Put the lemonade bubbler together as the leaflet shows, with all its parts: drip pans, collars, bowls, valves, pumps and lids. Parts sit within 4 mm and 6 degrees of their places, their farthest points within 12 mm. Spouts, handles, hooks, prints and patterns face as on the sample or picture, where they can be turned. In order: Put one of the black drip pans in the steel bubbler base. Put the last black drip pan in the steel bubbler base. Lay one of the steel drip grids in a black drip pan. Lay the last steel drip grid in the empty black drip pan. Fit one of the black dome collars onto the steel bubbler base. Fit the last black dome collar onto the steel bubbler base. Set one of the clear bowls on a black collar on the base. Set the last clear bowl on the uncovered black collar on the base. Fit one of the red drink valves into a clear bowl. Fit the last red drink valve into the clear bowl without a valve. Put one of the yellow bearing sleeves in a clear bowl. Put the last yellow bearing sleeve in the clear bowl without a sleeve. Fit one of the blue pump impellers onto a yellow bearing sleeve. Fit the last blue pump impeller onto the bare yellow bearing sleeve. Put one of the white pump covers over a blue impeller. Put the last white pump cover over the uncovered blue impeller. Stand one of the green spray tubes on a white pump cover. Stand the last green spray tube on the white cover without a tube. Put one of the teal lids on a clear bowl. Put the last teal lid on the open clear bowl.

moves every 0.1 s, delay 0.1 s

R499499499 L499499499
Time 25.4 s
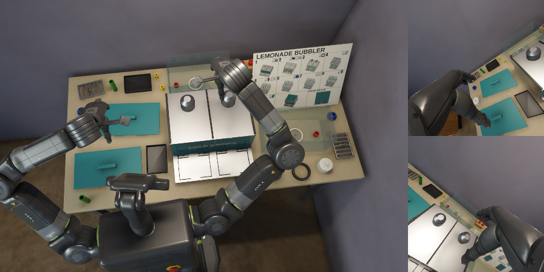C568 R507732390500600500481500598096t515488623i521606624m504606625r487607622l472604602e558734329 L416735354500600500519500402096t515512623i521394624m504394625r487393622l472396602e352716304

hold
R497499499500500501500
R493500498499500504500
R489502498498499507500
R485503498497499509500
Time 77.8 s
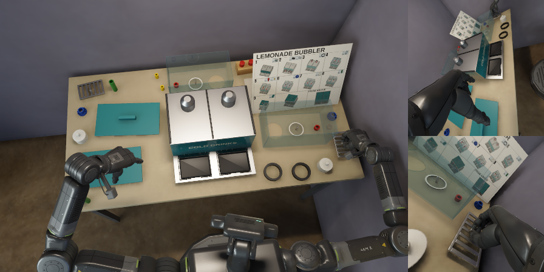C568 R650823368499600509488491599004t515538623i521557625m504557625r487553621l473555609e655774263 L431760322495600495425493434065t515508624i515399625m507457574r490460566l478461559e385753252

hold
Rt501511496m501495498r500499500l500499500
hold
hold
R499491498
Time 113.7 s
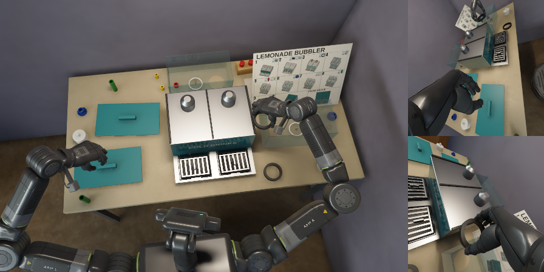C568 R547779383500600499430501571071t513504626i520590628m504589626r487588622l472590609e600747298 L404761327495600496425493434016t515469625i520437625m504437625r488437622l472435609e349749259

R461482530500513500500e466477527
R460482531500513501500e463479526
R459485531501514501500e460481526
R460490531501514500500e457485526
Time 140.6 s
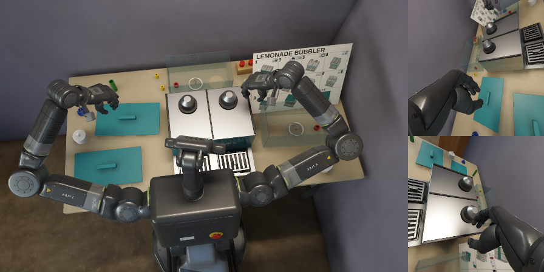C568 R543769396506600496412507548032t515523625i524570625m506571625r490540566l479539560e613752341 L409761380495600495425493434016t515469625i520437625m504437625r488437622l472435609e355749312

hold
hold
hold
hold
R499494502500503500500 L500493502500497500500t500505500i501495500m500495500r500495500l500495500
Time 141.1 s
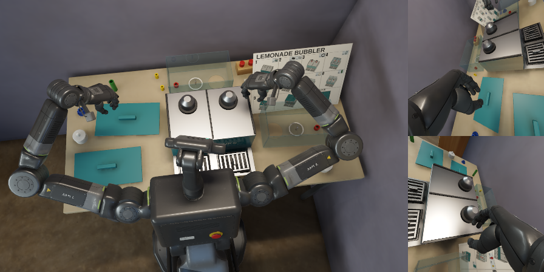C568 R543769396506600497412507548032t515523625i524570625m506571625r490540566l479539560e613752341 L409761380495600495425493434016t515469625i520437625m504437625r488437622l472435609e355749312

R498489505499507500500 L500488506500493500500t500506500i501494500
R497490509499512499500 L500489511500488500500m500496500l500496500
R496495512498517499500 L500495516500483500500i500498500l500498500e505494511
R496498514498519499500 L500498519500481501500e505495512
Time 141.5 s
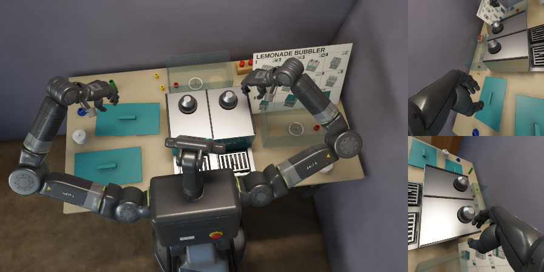C568 R542766399507600494419509558032t515523625i524570625m506571625r490540566l479539560e611748343 L409757384496600494434493425027t515474625i521432625m504432625r488432622l472430609e356746315

R496499515498519499500 L500498519500481501500
R496499514498518499500 L500497518500481500500
R495499513498518499500e491494511 L500497518500481500500
R495500514498519499500e490494512 L500497518500481500500
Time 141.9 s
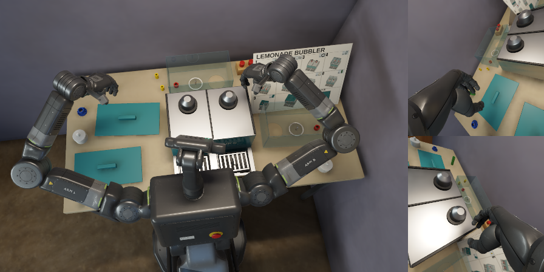C568 R540766406505599488441513580032t515523625i524570625m506571625r490540566l479539560e608745347 L409757393498600492461492408028t515475625i521432625m504432625r488432622l472429609e359743319

R495500514498519499500 L500497518500481500500
R496499514498518498500 L499497518500481501500
R496499514498518498500 L499498518500481501500
R496499514499519499500 L500498518500481500500
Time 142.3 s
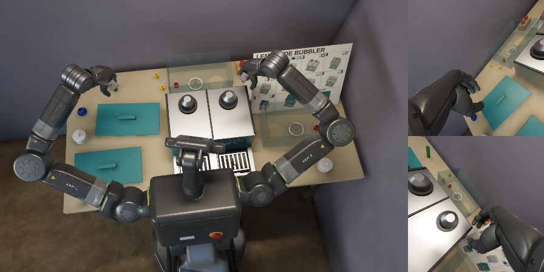C568 R538766411504599484462516591032t515523625i524570625m506571625r490540566l479539560e603741351 L409756400499600492485491402028t515475625i521432625m504432625r488432622l472429609e363738324

R496500514499519499500 L500500517500482500500
R496499514498518499500 L500503512500488501500
R496499514498519500500 L500506506500493501500
R496499514498519500500e484488509 L500505501
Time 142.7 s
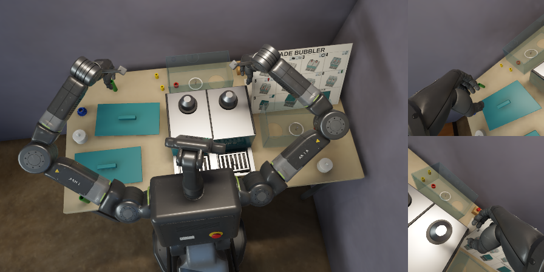C568 R537766419499598480492519598032t515523625i524570625m506571625r490540566l479539560e597737355 L409758407501600491507491401028t515475625i521432625m504432625r488432622l472429609e366736328

R496499513498519500500
R496499513498518500500
R496500514498518500500
R496500515498519500500 L500499499
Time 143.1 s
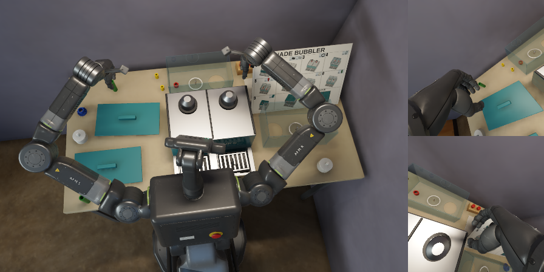C568 R535766425493597478518523596032t515523625i524570625m506571625r490540566l479539560e591733360 L409758407500600491508491401028t515475625i521432625m504432625r488432622l472429609e366736328

R496500514498519500500
R496500513498518501500
R496499513499518501500e480493509
R497500513499519501500e479493509 Le501498499
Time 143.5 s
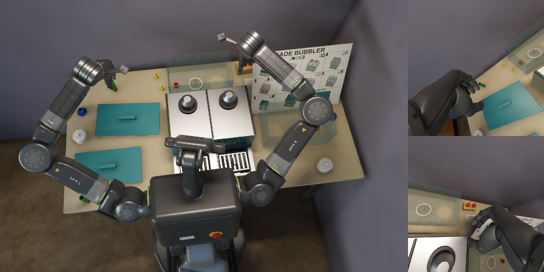C568 R533767431486597478543526586032t515523625i524570625m506571625r490540566l479539560e583730364 L409758407500600491508491401028t515475625i521432625m504432625r488432622l472429609e366736328

R497499514498519501500
R497499514498519501500
R496500513498519501500e477495508
R496500513499519502500e477495508
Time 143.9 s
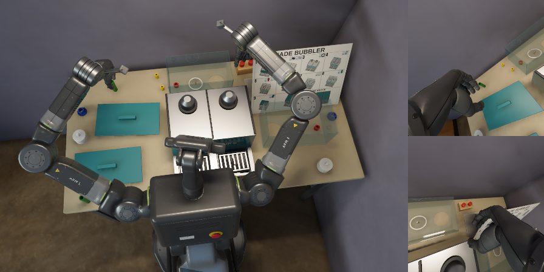C568 R531767437479596480565529570032t515523625i524570625m506571625r490540566l479539560e574728368 L409758407500600491508491401028t515475625i521432625m504432625r488432622l472429609e366735327

R496499513499518502500
R497500513499518502500
R497500513499518501500
R497500513498519501500
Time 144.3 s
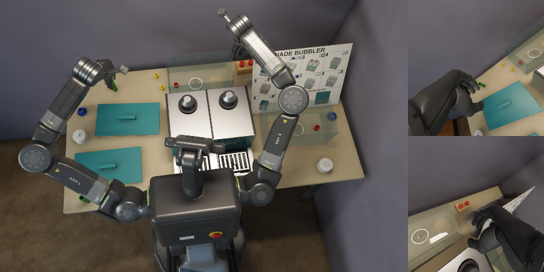C568 R529767444471595485580532550032t515523625i524570625m506571625r490540566l479539560e565729372 L409758407500600491508491401028t515475625i521432625m504432625r488432622l472429609e366735327

R496500513498519502500
R496501513499518502500
R497502513499518502500
R497507512499518502500
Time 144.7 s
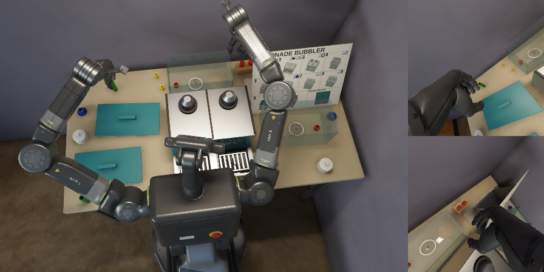C568 R527767449466594490589535529032t515523625i524570625m506571625r490540566l479539560e554732377 L409758407500600491508491401028t515475625i521432625m504432625r488432622l472429609e366735327

R497516510499516501500
R498531506499511501500e494514508
R500543502
R502544499
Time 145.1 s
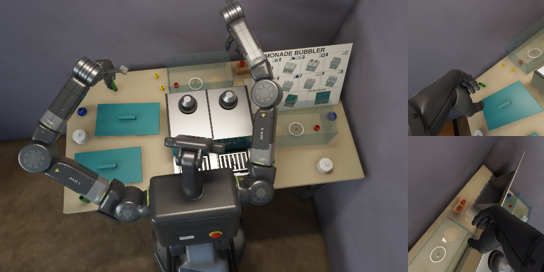C568 R526777454463593496592537510032t515523625i524570625m506571625r490540566l479539560e552737381 L409758407501600491508491401028t515475625i521432625m504432625r488432622l472429609e366736327

R502538499
R501526499
R501514498
R501505498
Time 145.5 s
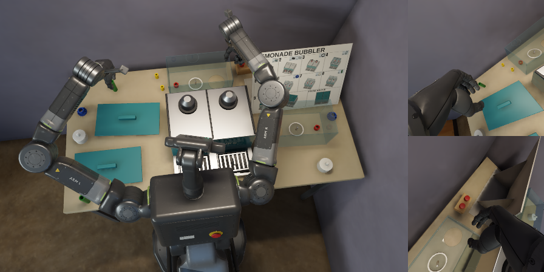C568 R526792454463593496592538510032t515523625i524570625m506571625r490540566l479539560e557742382 L409758407501600491508491401028t515475625i521432625m504432625r488432622l472429609e366735327

hold
hold
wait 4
L502498499
L503498499
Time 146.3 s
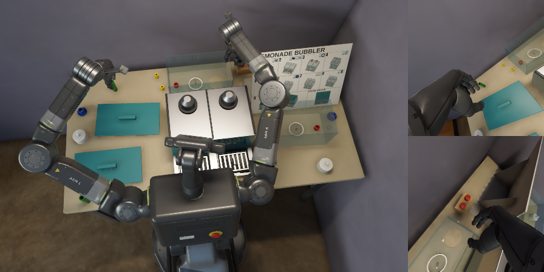C568 R526793454463593496592537510032t515523625i524570625m506571625r490540566l479539560e557742382 L409758407501600491508491401028t515475625i521432625m504432625r488432622l472429609e366735327

hold
hold
hold
R501504500
R501510502
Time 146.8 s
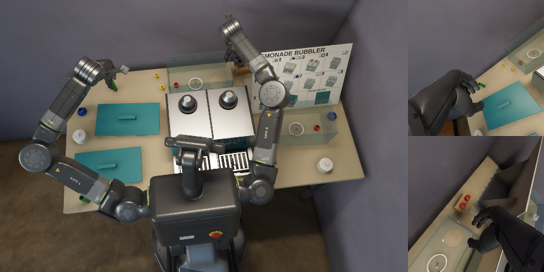C568 R526793454463593496592537510032t515523625i524570625m506571625r490540566l479539560e557742382 L409758407501600491508491401028t515475625i521432625m504432625r488432622l472429609e366735327

R501519501
R501525500
R501528499
R502526499
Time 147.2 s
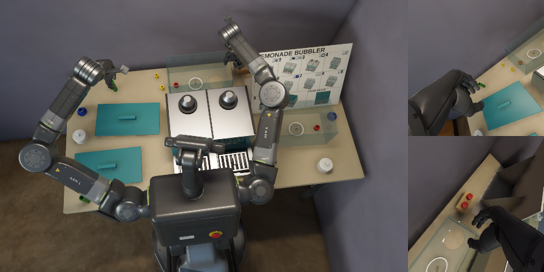C568 R526803454463593496592537510032t515523625i524570625m506571625r490540566l479539560e558747383 L409758407501600491508491401028t515475625i521432625m504432625r488432622l472429609e366735327

R501519498
R501512498t500504500i500498500m500497500
R500506499t500506500i500492500m500492500
Rt500506500i500490500m500495500
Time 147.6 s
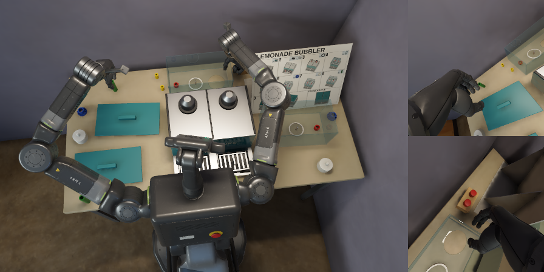C568 R527809454463593496592538510029t515525625i524569625m506569625r490540566l479539560e560750384 L409758407500600491508491401028t515475625i521432625m504432625r488432622l472429609e366735327

R501500499t500505500i500495500m500495500
Rt500505500i500495500m500495500
R501499499t500505500i500495500m500495500
Rt500505500i500495500m500495500
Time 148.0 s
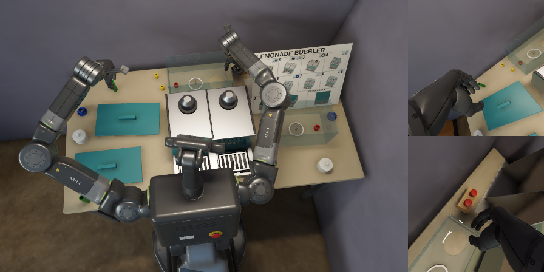C568 R527810454463593496592538510014t515532625i524560626m506561626r490540566l479539560e560750384 L409758407501600491508491401028t515475625i521432625m504432625r488432622l472429609e366735327

Rt500505500i500494500m500495500
Rt500505500i500498500m500495500
Ri500500499m500494500
Rt502519492i497489495m499491495r500500499l500500498
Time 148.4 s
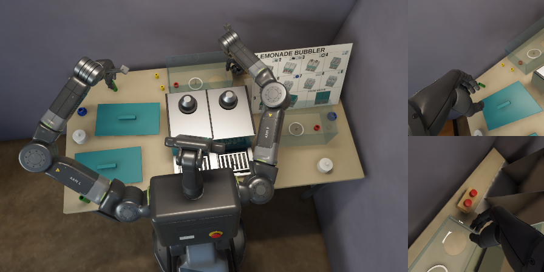C568 R527810454463593496592537510005t515536625i524557626m506557626r490540566l479539560e560750384 L409758407501600491508491401028t515475625i521432625m504432625r488432622l472429609e366735327

Rt505537480i495479491m499483489r500500497l500500497
Rt508546467i494473486m498475482
R500495499t508544470m500476484r500500497l501500497
R500491499t507544470i492476487r500500497
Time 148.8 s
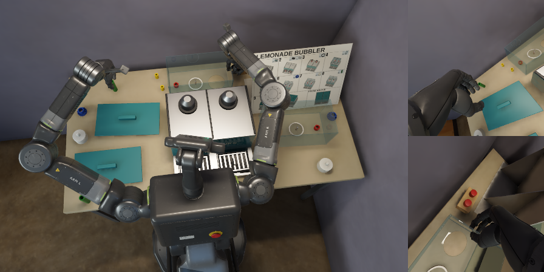C568 R527810454465593496593536510000t516541623i524554625m505556625r490540563l479539557e559750384 L409758407501600491508491401028t515475625i521432625m504432625r488432622l472429609e366735327

R501485499i493475486r500500497l501501498
R501481499r500500497l500500498
R500483498
R500490498r500501497l500500498
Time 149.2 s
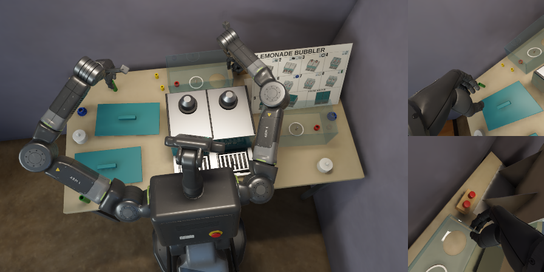C568 R527805454466594496593534510000t516540623i525554625m506556625r490540560l479540554e558747384 L409758407500600491508491401028t515475625i521432625m504432625r488432622l472429609e366735327

R501493499
R502494499499500505500
R501495499r499501499l500501499
R501496498500500506500
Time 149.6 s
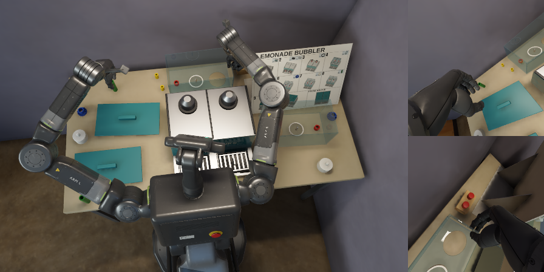C568 R527804454465594496593535510000t516540623i525555625m506556625r490541557l479540552e558747384 L409758407501600491508491401028t515475625i521432625m504432625r488432622l472429609e366735327

R501497498
R501497499499500505500t505543471r500501499l500501499
hold
hold
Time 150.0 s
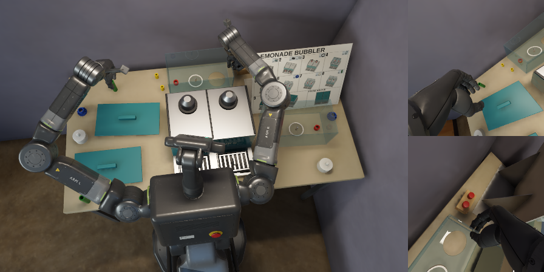C568 R527804454463593496592537510000t516540623i525554625m506556625r490542556l478542551e559748384 L409758407500600491508491401028t515475625i521432625m504432625r488432622l472429609e366735327

hold
R501488498
R501478498500500505500e494492498
R501462498e490486497 Le500500501
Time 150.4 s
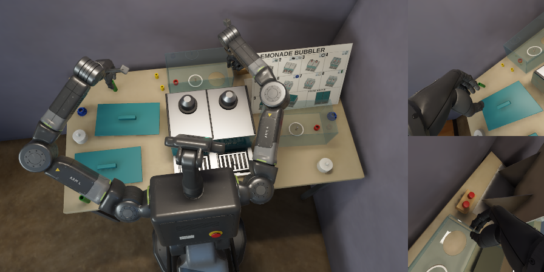C568 R527802454464593495593537510000t516540623i525555625m506556625r490542556l478542551e558746383 L409758407500600491508491401028t515475625i521432625m504432625r488432622l472429609e366734327

R501450498e486484496
R501449498e482490498 Le501506505
R500441500
R498436493501498504500
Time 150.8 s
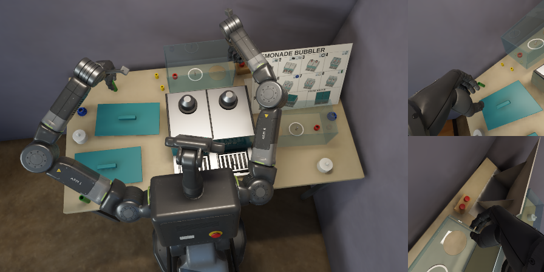C568 R526783455463593495592537510000t516540623i525555625m506557625r490542556l478542551e551737381 L409758408501600491508491401028t515475625i521432625m504432625r488432622l472429609e366735327

R497446487499495504500
R491448484499490503500
R485450478500485503500
R484455474500483503500
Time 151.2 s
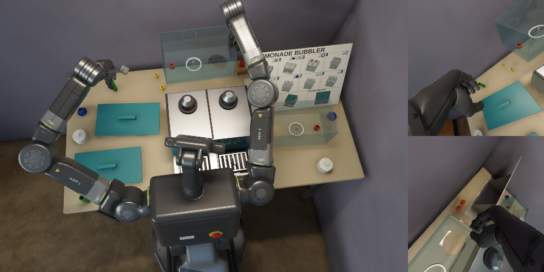C568 R523760450464593492591537519000t516540623i525555625m506556625r490542556l478542551e544730377 L409758407501600491508491401028t515475625i521432625m504432625r488432622l472429609e366735327

R485461473500483503500
R484475474500482503500e507482488
R482489475500481503500e513485489
R482496477499481503500e514492494
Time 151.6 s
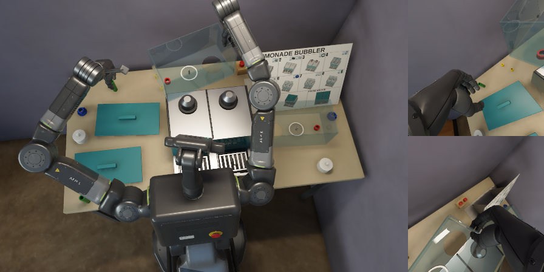C568 R514748438469594483582535546000t516540623i525555625m506556625r490542556l478542551e547722371 L409758407501600491508491401028t515475625i521432625m504432625r488432622l472429609e366735327

R482497478499482503500
R482496477499481503500
R482497477499481503500
R481497480499481503500
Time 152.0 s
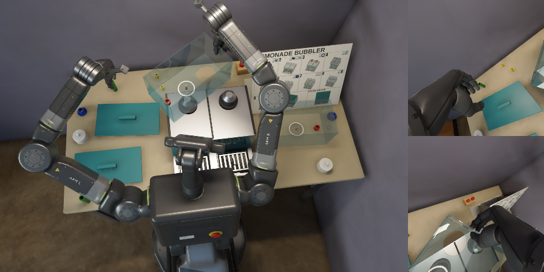C568 R506748429476594477567533567000t516540623i525555625m506556625r490542556l478542551e553720368 L409758407501600491508491401028t515475625i521432625m504432625r488432622l472429609e366735327

R480496482498481502500
R480496482498482502500
R480496483498482502500
R481497484498481502500
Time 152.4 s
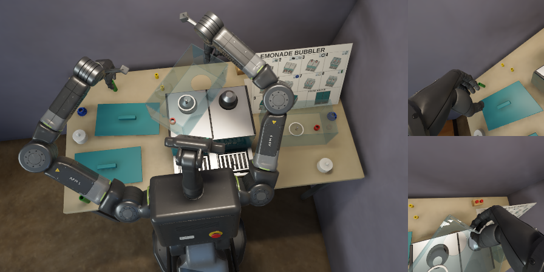C568 R498748423483595473549532581000t516540623i525554625m506556625r490542556l478542551e553719368 L409758407501600491508491401028t515475625i521432625m504432625r488432622l472429609e366735327

R481497485498481502500e490497501
R480497486498481502500e488497501
R479496487499481502500e487499504
R480497488497482501500e487502506
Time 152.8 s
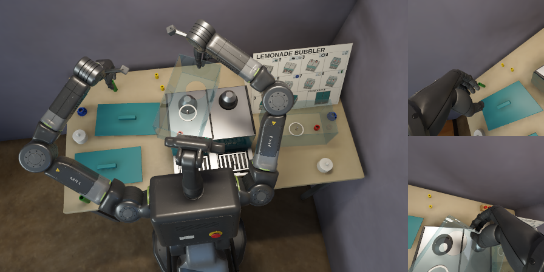C568 R488747417492596472522529593000t516540623i525554625m506556625r490542556l478542551e551718367 L409758407501600491508491401028t515475625i521432625m504432625r488432622l472429609e366735327

R480497489497482501500e485503507
R480497490497481501500t505542472i493474486m498475484r500501499e485503506 L501499499
R482498491498482501500e485503506
R488500493498488501500e488504506
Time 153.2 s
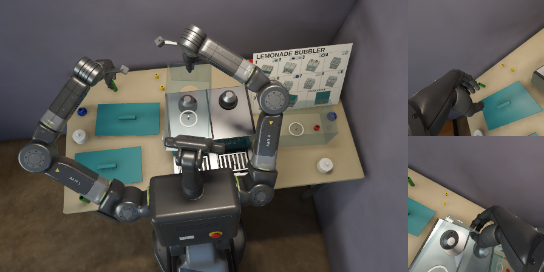C568 R480747413500596472496528596000t515540623i524554625m506556625r490543556l478542551e548718368 L409758407501600491508491401028t515475625i521432625m504432625r488432622l472429609e366735327

R493503495497493500500e490504506
Re492503505
hold
R502498498495501499500
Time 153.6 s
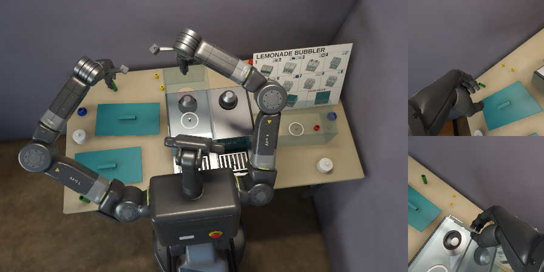C568 R477749413502596472490528596000t515540623i524555625m506556625r490543556l478542551e547719369 L409758407501600491508491401028t515475625i521432625m504432625r488432622l472429609e366735327

R502497499495500498500
hold
R502497499496500498500
hold
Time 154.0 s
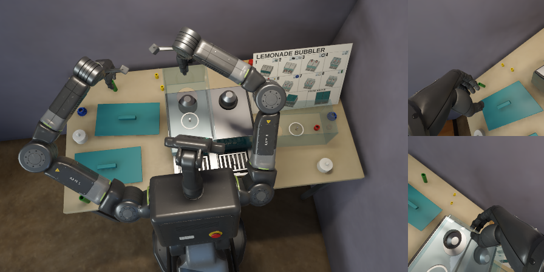C568 R477749413504596471490529595000t515540623i524555625m506556625r490543556l478542551e546719369 L409758407501600491508491401028t515475625i521432625m504432625r488432622l472429609e366735327

hold
hold
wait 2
R503497498
hold
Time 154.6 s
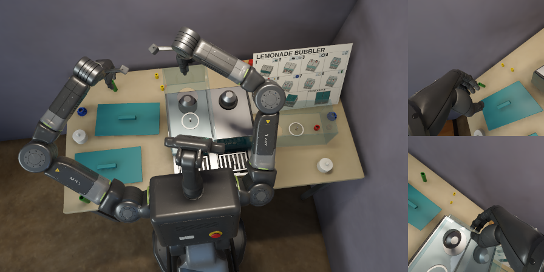C568 R478749412505596471491529595000t515540623i524555625m506556625r490543556l478542551e546719369 L409758407501600491508491401028t515475625i521432625m504432625r488432622l472429609e366735327

hold
hold
R502502498496500500500
R501508498
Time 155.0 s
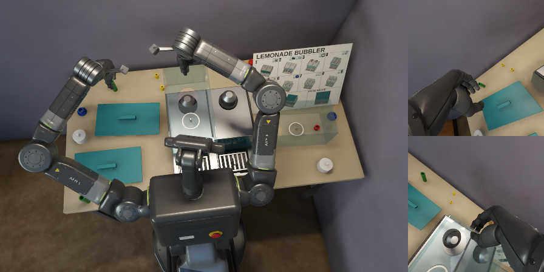C568 R478750412504595471490530595000t515540623i524555625m506556625r490543556l478542551e547719369 L409758407501600491508491401028t515475625i521432625m504432625r488432622l472429609e366735327

R501514499496500500500
R501518499496500500500
R502519499
R502518499
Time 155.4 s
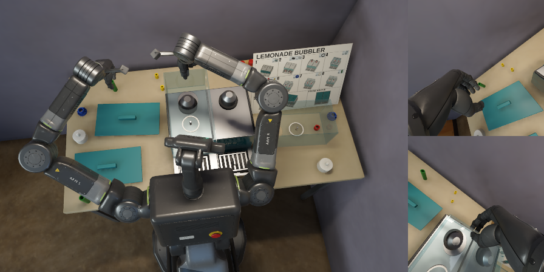C568 R478758412504595470490530595000t515540623i524555625m506556625r490543556l478542551e550722371 L409758407501600491508491401028t515475625i521432625m504432625r488432622l472429609e366735327

R501512499
R501507499t505542473i494473485m498475483
hold
R502498499496500500500
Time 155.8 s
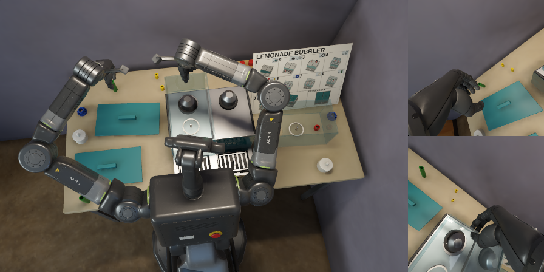C568 R478763412504595470490530595000t515540623i524555625m506556625r490543556l478542551e551724372 L409758407501600491508491401028t515475625i521432625m504432625r488432622l472429609e366735327

hold
hold
hold
R501500498497500500500
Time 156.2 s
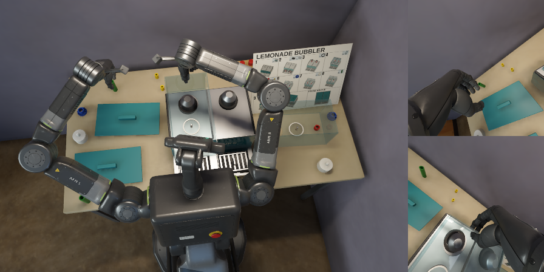C568 R478763412504595470490530595000t515540623i524554625m506556625r490543556l478542551e551724373 L409758407501600491508491401028t515475625i521432625m504432625r488432622l472429609e366735327

R501502498498501501500
R502503498500501501500
R502502498502500501500
R502501498
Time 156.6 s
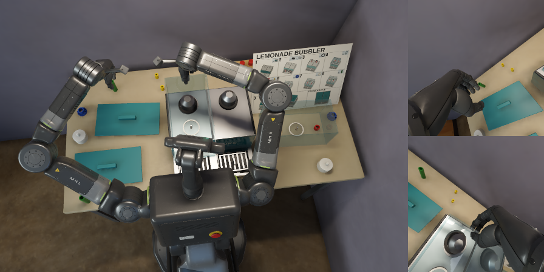C568 R478765412502597475490525596000t515540623i523554625m506555624r490543556l478542551e553725372 L409758407501600491508491401028t515475625i521432625m504432625r488432622l472429609e366735327

R502499498
hold
hold
R501495499t505542473m498477485
